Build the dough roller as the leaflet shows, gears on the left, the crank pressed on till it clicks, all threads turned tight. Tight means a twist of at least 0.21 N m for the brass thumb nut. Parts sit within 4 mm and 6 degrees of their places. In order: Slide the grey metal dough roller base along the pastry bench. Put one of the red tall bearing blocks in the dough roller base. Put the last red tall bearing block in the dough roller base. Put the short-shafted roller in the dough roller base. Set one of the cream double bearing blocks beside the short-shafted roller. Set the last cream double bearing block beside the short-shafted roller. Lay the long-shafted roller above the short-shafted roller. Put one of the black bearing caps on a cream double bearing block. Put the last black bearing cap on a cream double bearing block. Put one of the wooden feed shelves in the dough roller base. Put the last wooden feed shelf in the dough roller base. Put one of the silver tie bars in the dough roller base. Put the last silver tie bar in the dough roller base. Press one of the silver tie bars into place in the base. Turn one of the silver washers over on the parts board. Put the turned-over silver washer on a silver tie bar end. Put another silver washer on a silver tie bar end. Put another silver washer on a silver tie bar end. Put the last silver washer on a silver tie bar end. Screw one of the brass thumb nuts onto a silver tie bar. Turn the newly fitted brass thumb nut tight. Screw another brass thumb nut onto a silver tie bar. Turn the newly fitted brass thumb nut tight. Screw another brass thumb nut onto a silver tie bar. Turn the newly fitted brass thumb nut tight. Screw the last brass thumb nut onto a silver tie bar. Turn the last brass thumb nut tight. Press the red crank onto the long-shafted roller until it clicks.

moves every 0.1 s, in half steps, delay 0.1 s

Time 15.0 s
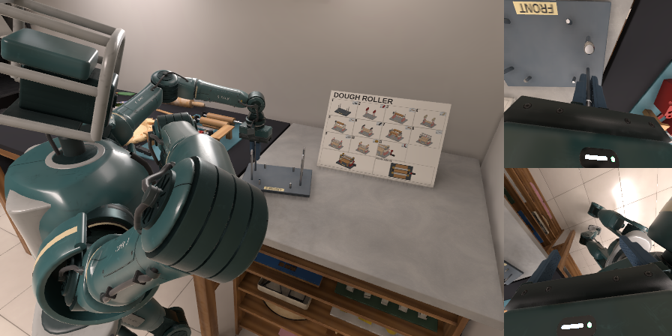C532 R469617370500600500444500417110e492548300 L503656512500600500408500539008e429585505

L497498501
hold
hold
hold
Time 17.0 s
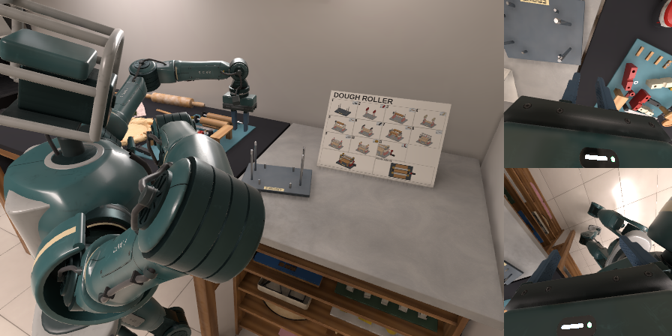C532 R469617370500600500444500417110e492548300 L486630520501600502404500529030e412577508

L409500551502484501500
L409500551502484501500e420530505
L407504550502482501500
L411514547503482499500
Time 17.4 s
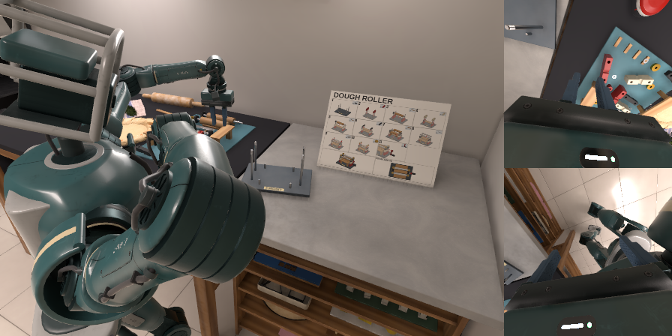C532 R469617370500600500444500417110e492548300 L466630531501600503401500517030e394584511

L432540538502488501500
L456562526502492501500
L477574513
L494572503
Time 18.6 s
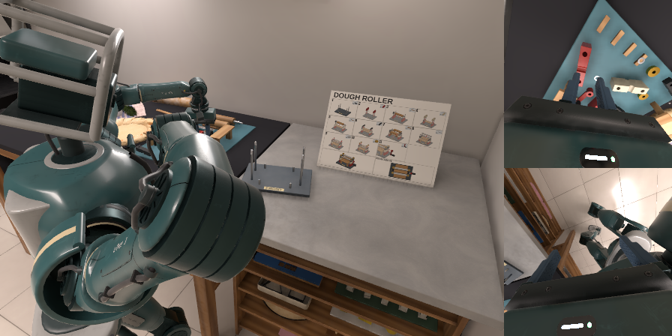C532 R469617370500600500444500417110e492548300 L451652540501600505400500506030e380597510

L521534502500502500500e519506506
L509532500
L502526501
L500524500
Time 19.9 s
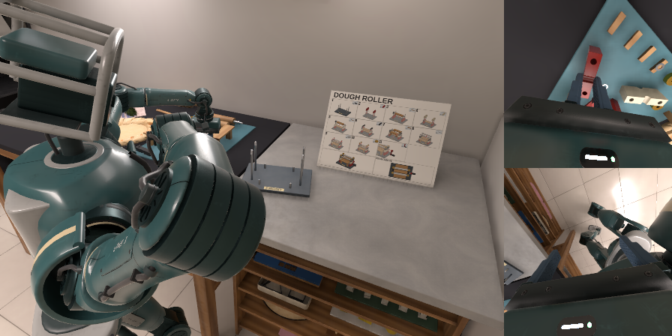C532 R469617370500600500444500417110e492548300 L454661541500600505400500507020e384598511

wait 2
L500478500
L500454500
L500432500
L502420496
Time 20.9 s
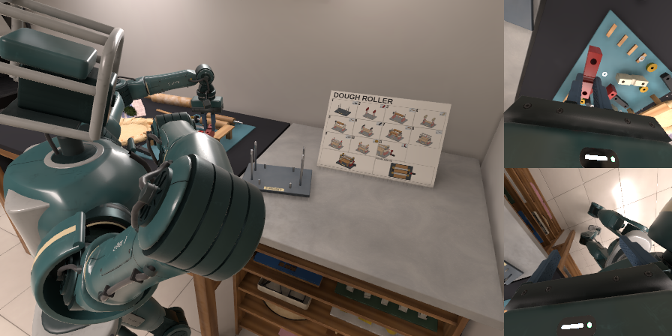C532 R469617370500600500444500417110e492548300 L460637537501600505400501508020e387593512

L586472442500508500500
L587472440500506500500
L585474439500506500500
L583474443500508500500
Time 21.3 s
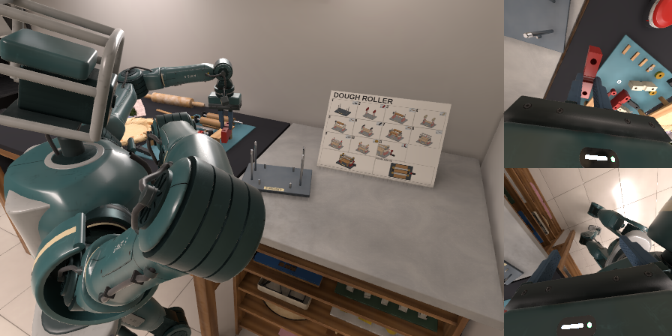C532 R469617370500600500444500417110e492548300 L478631524500600505401500514020e402585511

L579474447500508500500
L569478453500506500500
L550484466e544480483
L530490478499502497500
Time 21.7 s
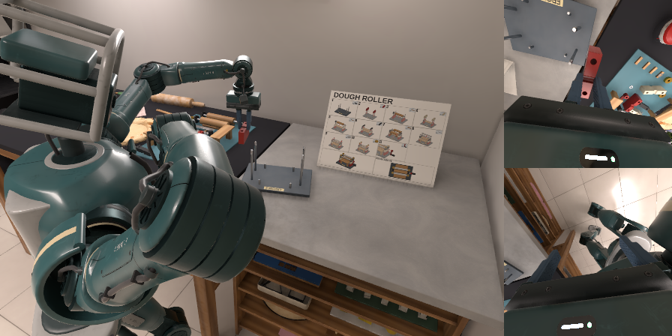C532 R469617370500600500444500417110e492548300 L494626513500600505402499518020e418579507

L515494490
L505498496500502500500
hold
hold
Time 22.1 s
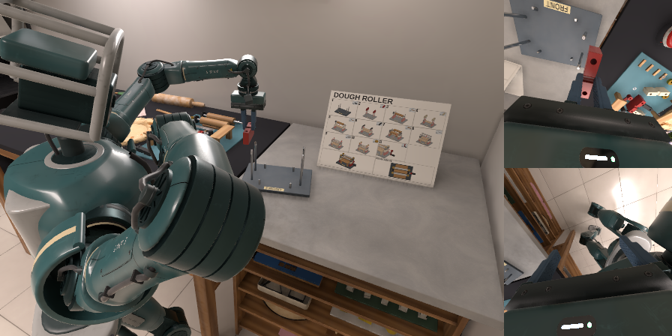C532 R469617370500600500444500417110e492548300 L497625511501600505402500520020e422578506

L512504486
L522510471
L524510468
L517506477
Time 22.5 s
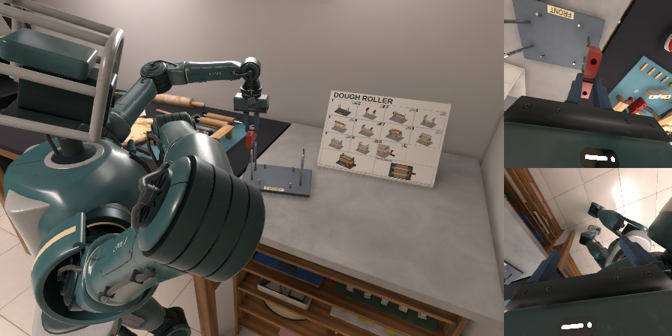C532 R469617370500600500444500417110e492548300 L500627508501600505402500520020e424578505

L508502489498500499500
hold
hold
L500504500
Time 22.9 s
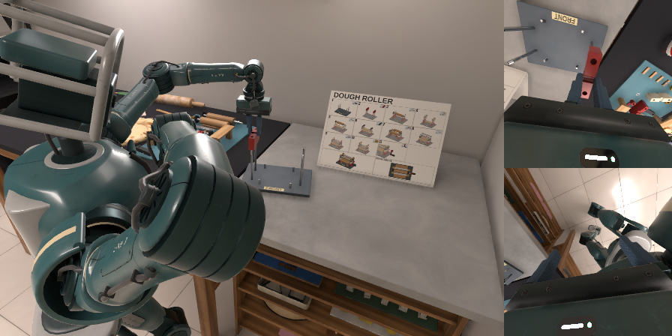C532 R469617370500600500444500417110e492548300 L502628505501600504402500520020e426578504

L500510500
L500512500
L500510500
hold
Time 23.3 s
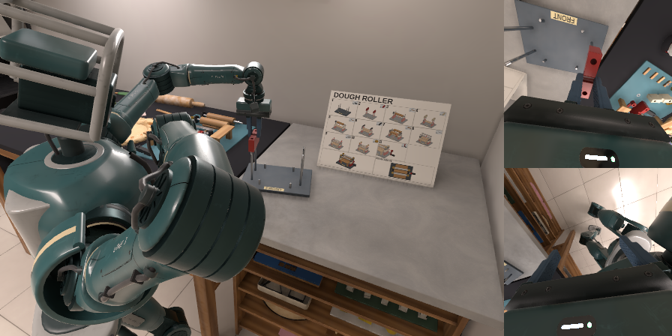C532 R469617370500600500444500417110e492548300 L502630505501600505402500520020e426579505

hold
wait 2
L500506500500500500500
L500514500
L500516500
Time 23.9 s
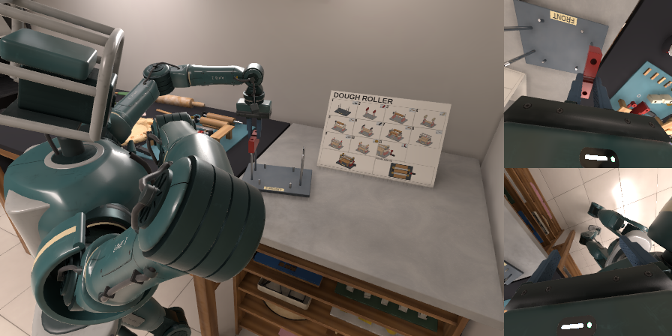C532 R469617370500600500444500417110e492548300 L502631505501600505402500520020e426579505

L500514500
hold
L500510500
hold
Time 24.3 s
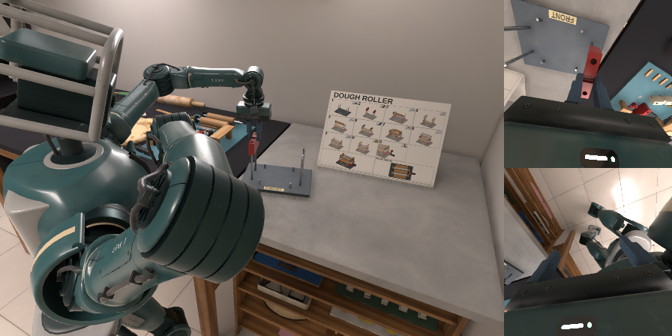C532 R469617370500600500444500417110e492548300 L502632505501600505402500520020e426580505

hold
L502506501
L504502500
L504502502
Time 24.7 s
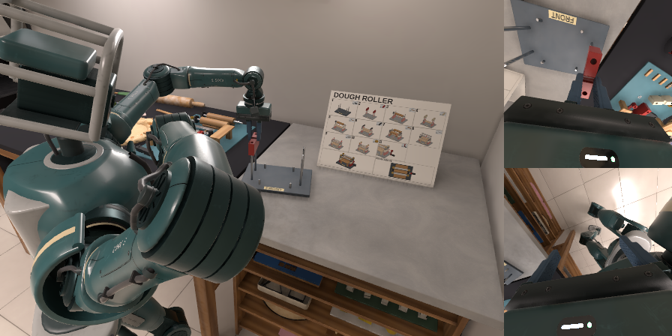C532 R469617370500600500444500417110e492548300 L502633505501600505402500519020e426580505

L503502504
L501500503
L499498502
L497498501
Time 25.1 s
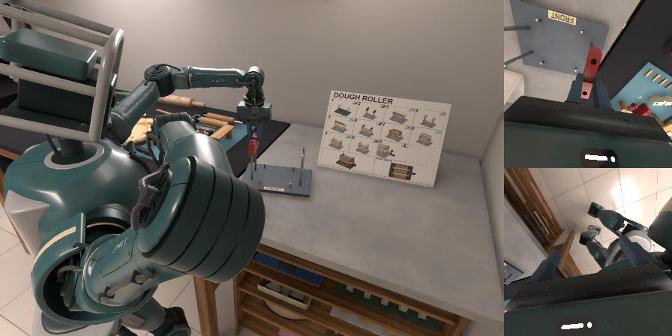C532 R469617370500600500444500417110e492548300 L502633505501600504402500519020e427580505

hold
L499498497
hold
L502498496
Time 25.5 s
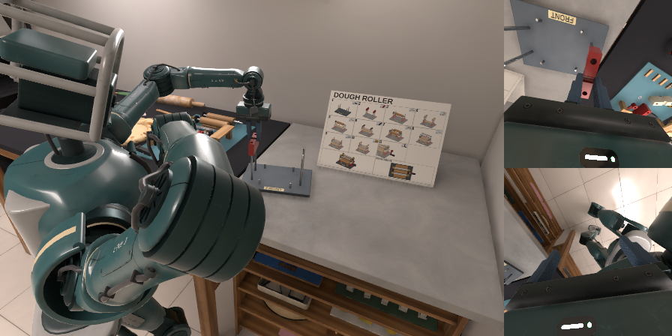C532 R469617370500600500444500417110e492548300 L502633505501600504402500519020e426580505

L504498497
hold
L504500502
hold
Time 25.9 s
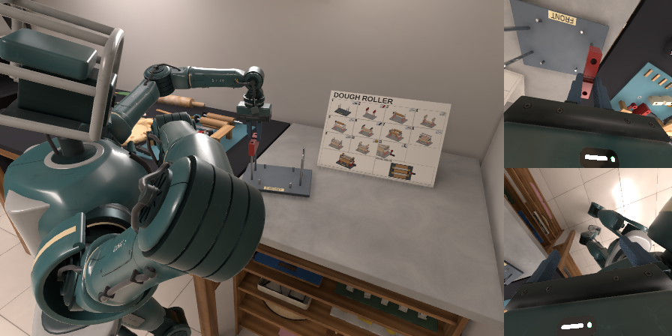C532 R469617370500600500444500417110e492548300 L502633505501600505402500519020e426580505

L501500503
L502500501501500498500
L500500500
L500502500
L500504500
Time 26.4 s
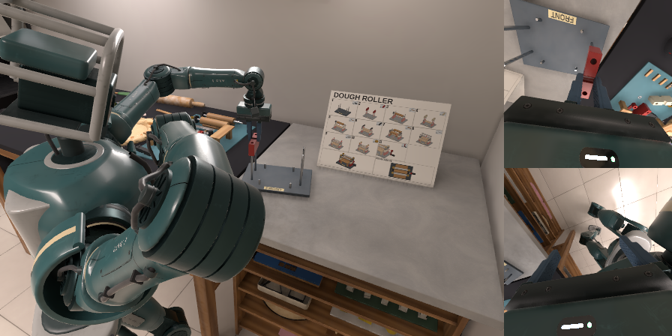C532 R469617370500600500444500417110e492548300 L502633505501600505402500519020e426580505

hold
hold
hold
L500524500
L500550500e503512504
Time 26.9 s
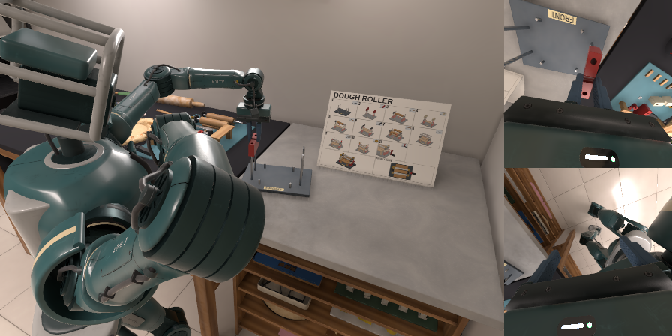C532 R469617370500600500444500417110e492548300 L502634505501600505402500519020e426580505

L500564500
L501564498
L503564499
L502560501
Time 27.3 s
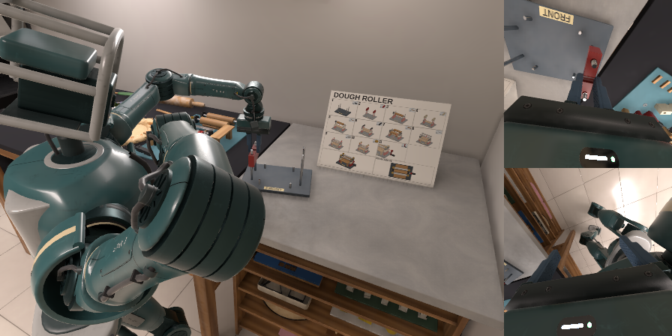C532 R469617370500600500444500417110e492548300 L502646505501600505402500519020e426584506

L503548499
L503536499
L503526499
L503520499
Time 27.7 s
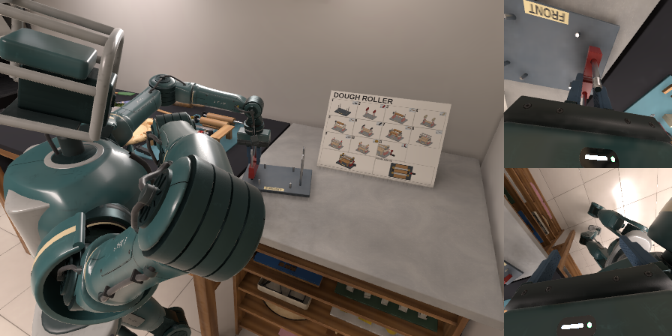C532 R469617370500600500444500417110e492548300 L502657505501600505402500519020e427589507

hold
L503504499
hold
hold
L503504499500500500514
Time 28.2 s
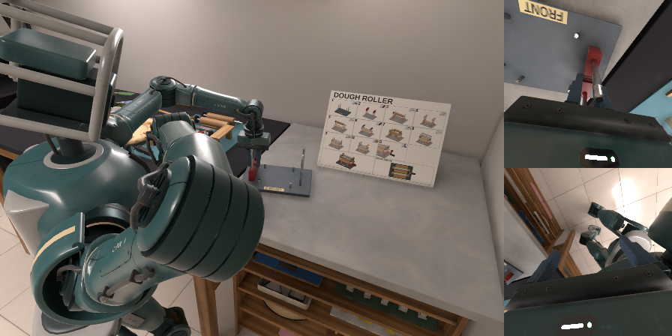C532 R469617370500600500444500417110e492548300 L502660505501600505402500519020e428590507

hold
hold
hold
hold
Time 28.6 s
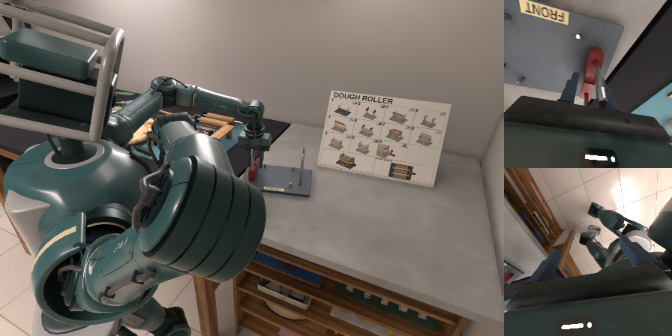C532 R469617370500600500444500417110e492548300 L502660505501600505402500519034e428590507

hold
hold
L498478499
L497454501
L493440508498494499500e487474500
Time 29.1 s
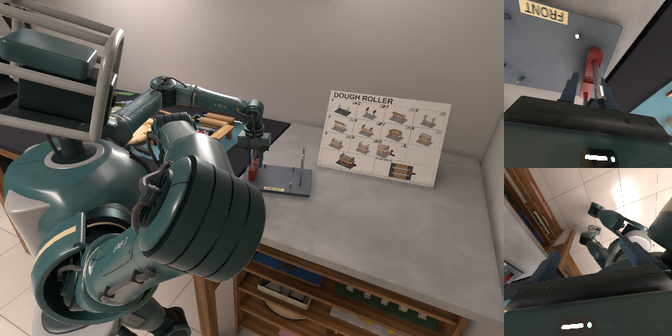C532 R469617370500600500444500417110e492548300 L502659505501600505402500519034e428589507

L488442518494488499500e478476502
L477464531488480496500
L469488540485472494500
L466500545483468493500
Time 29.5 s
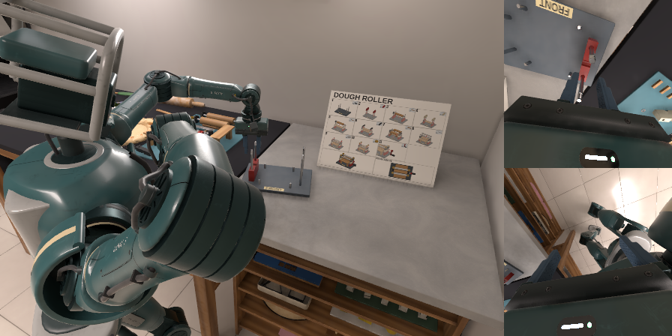C532 R469617370500600500444500417110e492548300 L499647509503600500401502510034e423586508

L457500563482464495500
L451502569482462495500
L448504574482460495500
L450506571482460495500
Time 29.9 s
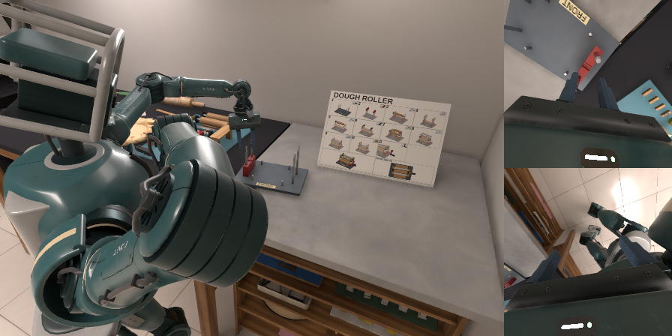C532 R469617370500600500444500417110e492548300 L494646516509599488401507489035e415589510

L452506572484460496500
L452506572484460496500
L449506573482458495500
L448506572481458497500
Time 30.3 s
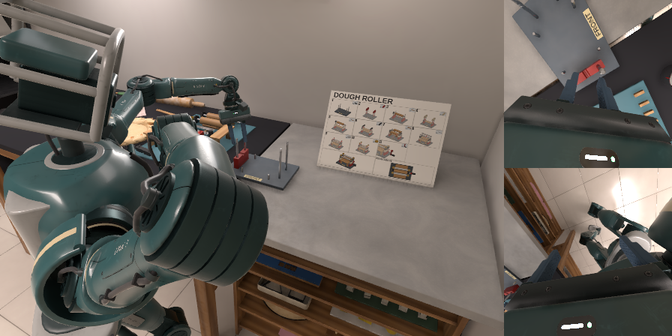C532 R469617370500600500444500417110e492548300 L487646526517596478407509465035e407592512

L447508573483458498500
L455506567482458495500
L469498549481464492500
L473496542485468494500
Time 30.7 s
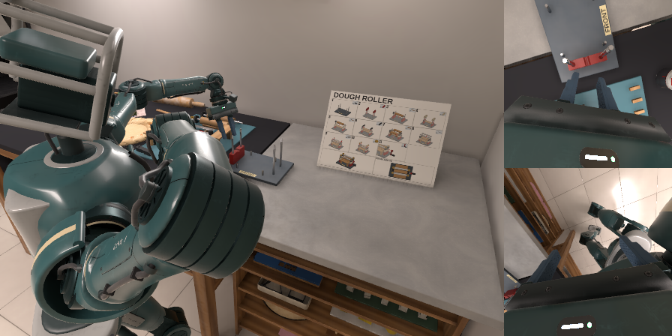C532 R469617371500600500444500417110e492548301 L476647540528592472421505439034e399595513

L474500540487472495500
L481502531488480496500
L489500521492488498500
L495498509498494499500
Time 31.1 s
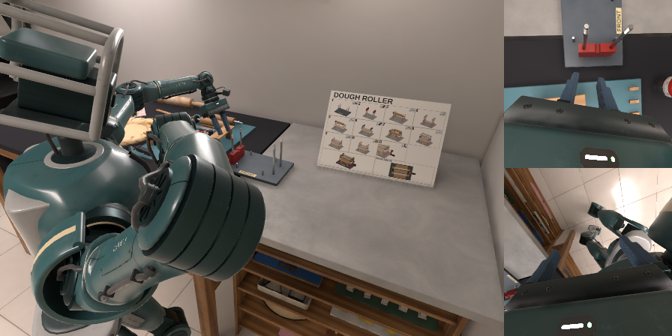C532 R469617370500600500444500417110e492548300 L471647548538587469435501424034e397597513

L499500502500498500500
hold
hold
B501500502
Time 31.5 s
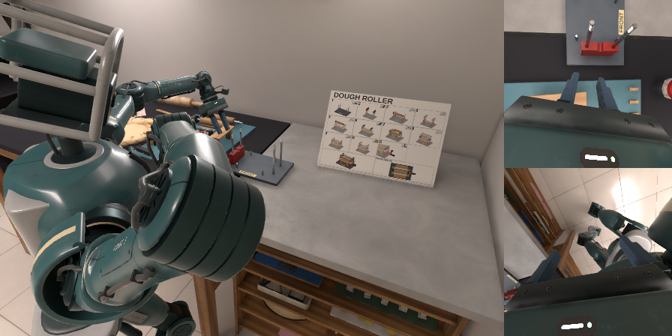C532 R469617370500600500444500417110e492548300 L471646550539587469437500422034e397597513

B503503511
B507509528
B511515545
B514519555
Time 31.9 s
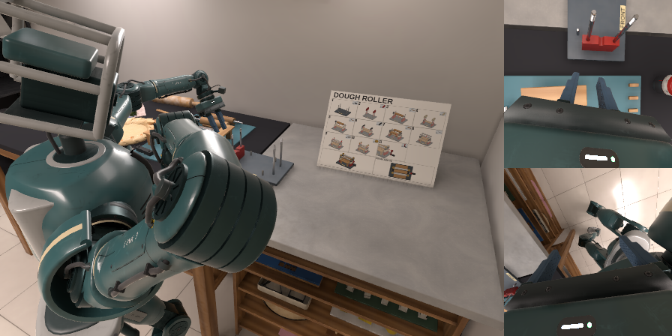C532 R470617374500600500447500415110e495548305 L465646553540587471440500420034e393597514

B514519556
B512516548
B508510531
B503503512
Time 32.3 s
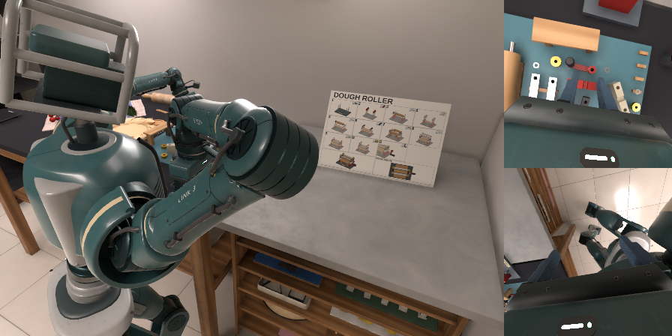C532 R472617394500600500462500408110e508548329 L438647570544587477454500411034e373597519

hold
hold
hold
hold
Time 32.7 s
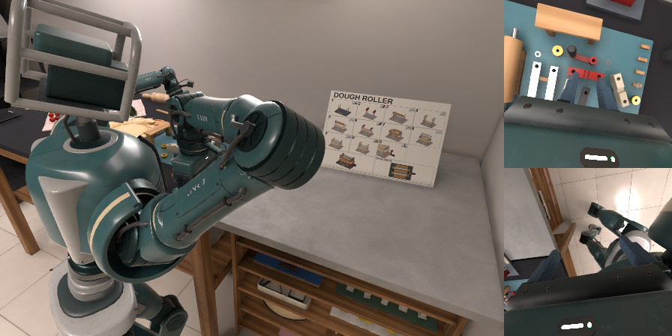C532 R472617395500600500464500407110e509548332 L434646571545587478456500410034e370597519

hold
hold
L515516492500500500540
L527536487500498500540
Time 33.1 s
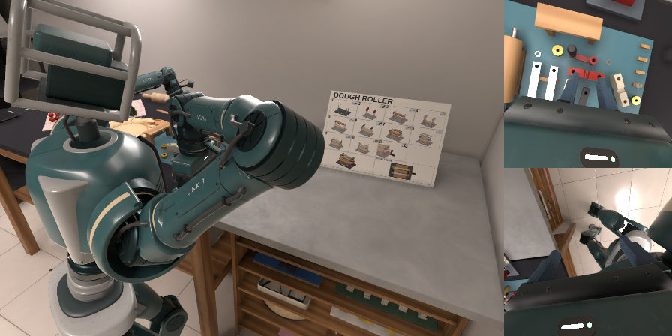C532 R472617396500600500464500407110e509548332 L434646571545587478456500410034e370597519

L521552491500498500540
L506556497500500500540
L500548500500500500540
L501536503500500500538
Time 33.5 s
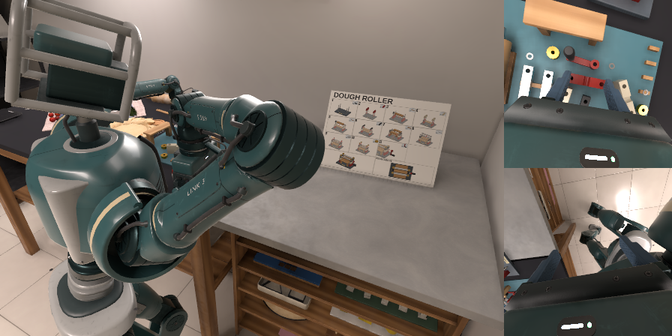C532 R472617396500600500464500407110e509548332 L438656569545587478456500410066e371600520

L500534500
L496542498
L496544498
hold
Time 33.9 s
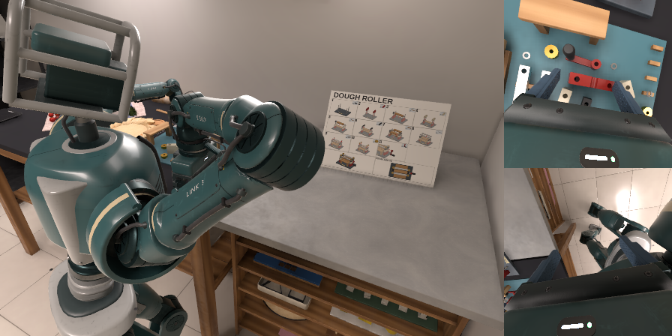C532 R472617395500600500464501407110e509547333 L438658569546586476456498410102e373601520

hold
hold
hold
L495512513
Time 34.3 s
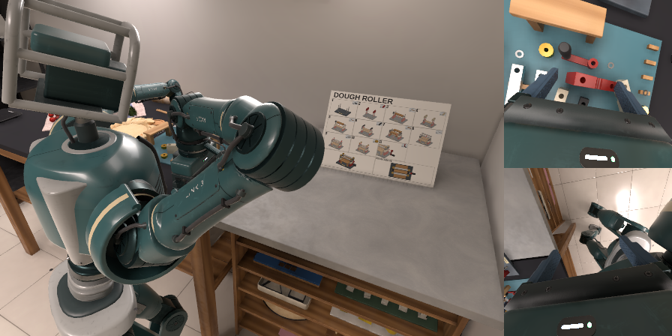C532 R471617395500600500464500407110e509548333 L438659568544586473456495410105e374601520

L490486518
L487458516
L486438508
L488446505
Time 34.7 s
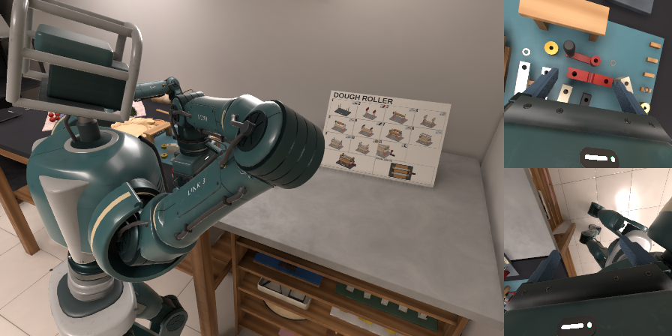C532 R472617396500600500464500407110e509548332 L436655570544587476456498410104e372600520

L493466505
L495484504
hold
hold
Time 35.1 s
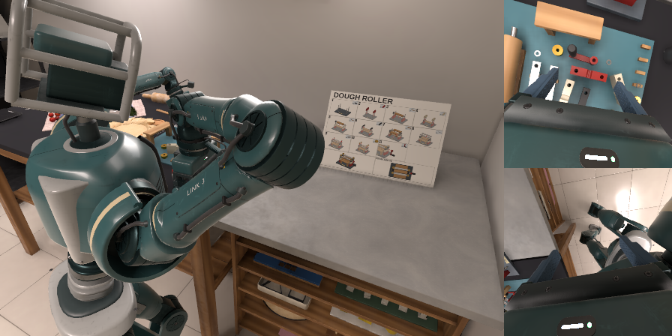C532 R472617396500600500464500407110e509548332 L434647571545587478456500410104e370598519

hold
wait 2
L514516487500504500500
L526534478500506500500
L520548484500504500500
